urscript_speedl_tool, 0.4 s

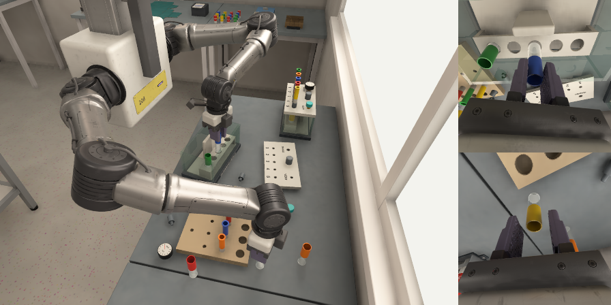R 88 652 363, 0 100 0, 45 0 89, 38. L -34 606 760, 0 100 0, 61 0 79, 21. Base. Camera 739, 0 67 74, 100 -1 0

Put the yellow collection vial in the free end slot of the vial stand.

speedl(in_tool([0.000, -0.001, 0.027, 0.01, -0.01, 0.01]), a=5) # right
rq_move(206) # right
speedl(in_tool([0.000, 0.000, 0.024, 0.00, 0.00, -0.47]), a=5) # left
rq_move(204) # left
set_base([0.000, 0.000, 0.000])
